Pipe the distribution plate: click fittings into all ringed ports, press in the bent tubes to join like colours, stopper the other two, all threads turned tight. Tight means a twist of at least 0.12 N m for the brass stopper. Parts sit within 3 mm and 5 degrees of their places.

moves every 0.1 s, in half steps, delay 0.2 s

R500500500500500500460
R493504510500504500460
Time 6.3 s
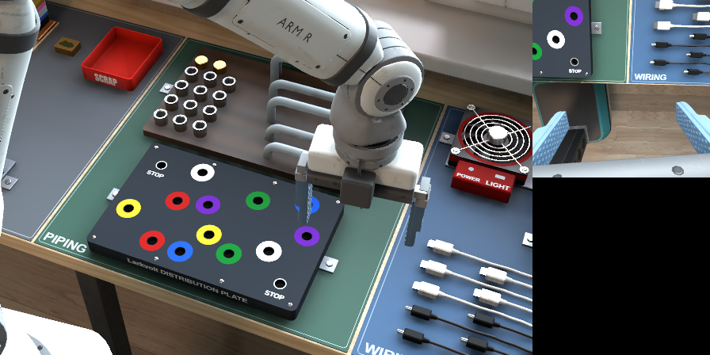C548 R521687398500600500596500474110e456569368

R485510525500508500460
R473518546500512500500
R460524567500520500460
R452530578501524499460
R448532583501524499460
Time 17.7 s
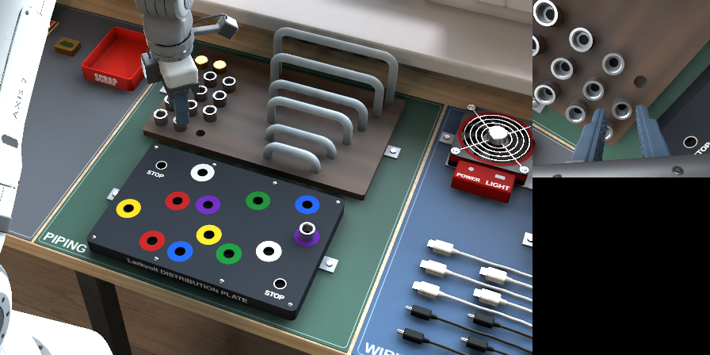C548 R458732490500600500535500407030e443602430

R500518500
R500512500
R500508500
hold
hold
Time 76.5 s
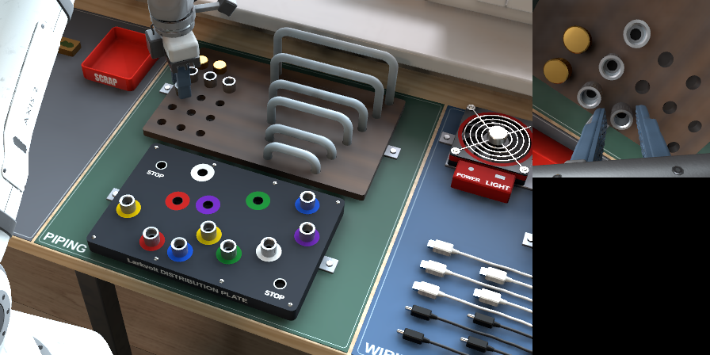C548 R457736511500600500535500406030e442618440

hold
hold
hold
R500498500
R499482499
R501466496
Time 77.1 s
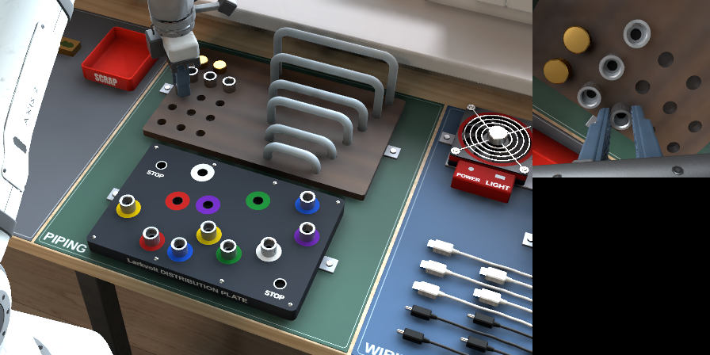C548 R457736511500600500535500406021e442618440

R508466483
R519476468
R531488447
R541494426
R546498415
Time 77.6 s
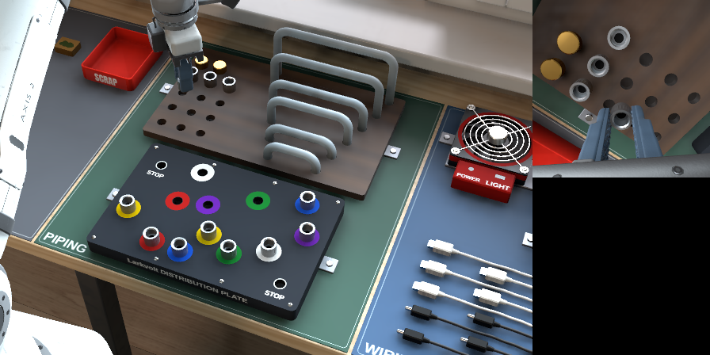C548 R461730504500600500535500406021e443609435

R548498413
R548498413
R548498413
R548500411
R546500412
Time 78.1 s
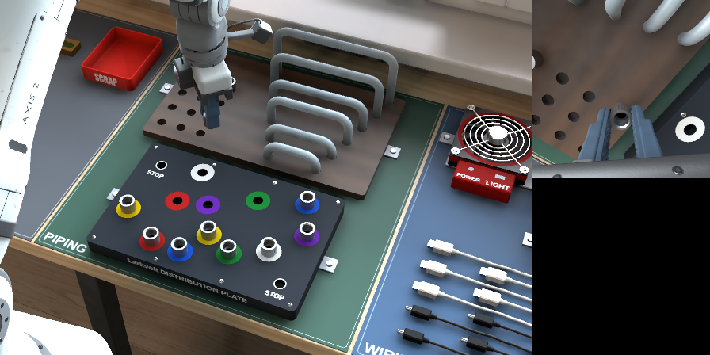C548 R474729481500600501535501406021e452599424

R548500413
R546500415
R544498421
R538498429
R529500448
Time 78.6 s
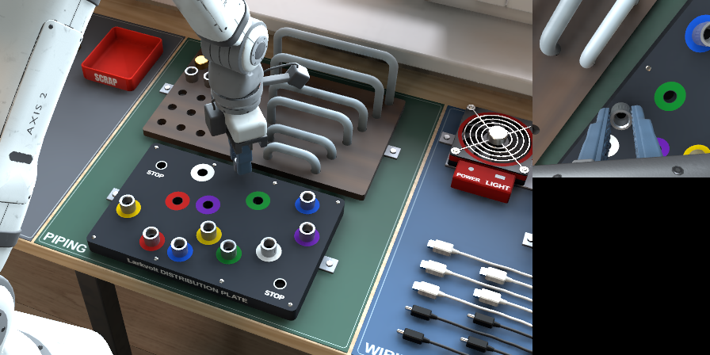C548 R487729457500600501535501406021e460592413

R519500468
R508498486
R503498494
hold
hold
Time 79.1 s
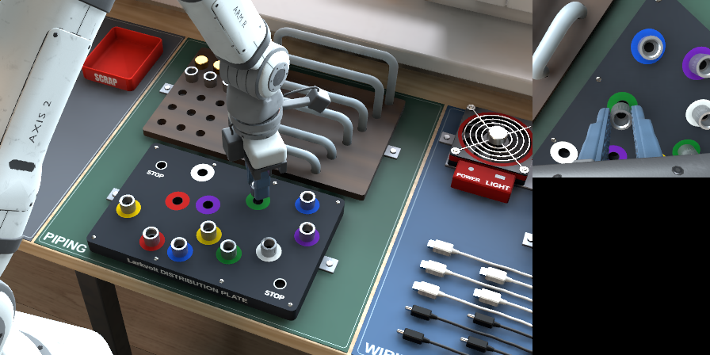C548 R491729449500600500535500406021e463591409

R499506499
R499510499
R499512499
R500510500
R500510500
R500508500
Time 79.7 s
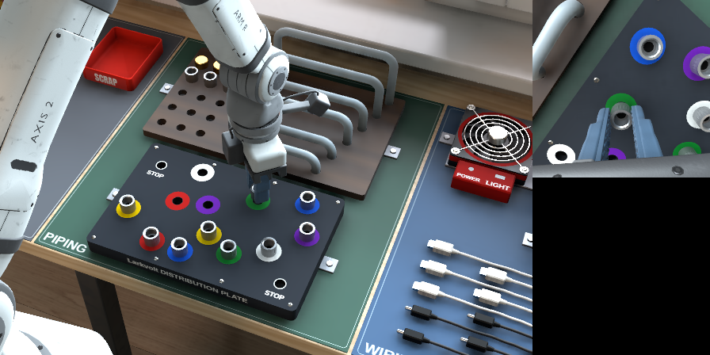C548 R491731449500600500535500406021e464592410

hold
hold
hold
R500510500
R500518500
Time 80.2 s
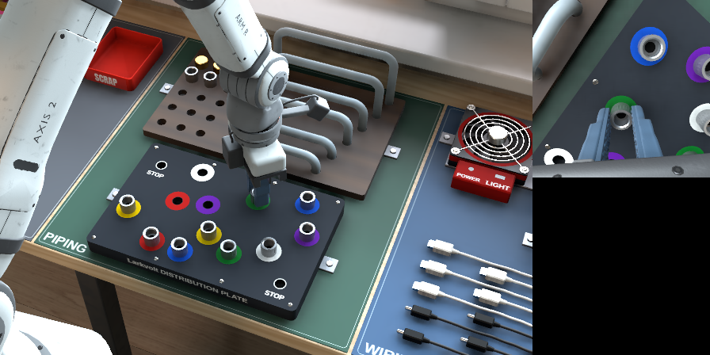C548 R491733449500600500535500406021e464593411

R500522500
R500528500
R500530500
R500526500
R500516500
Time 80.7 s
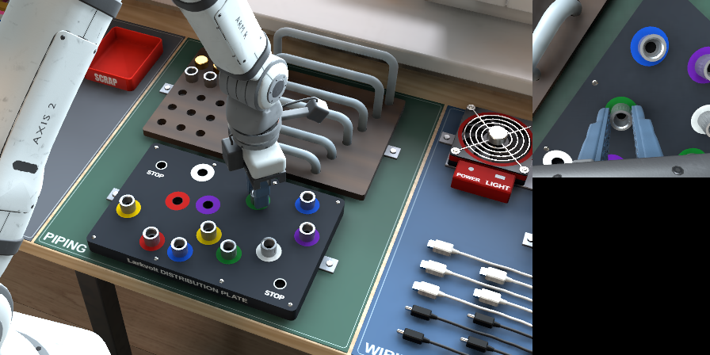C548 R491734449501600500535500406021e465594412

R500508500
R500504500
R500502500499498501510
R500502500499498501509
hold
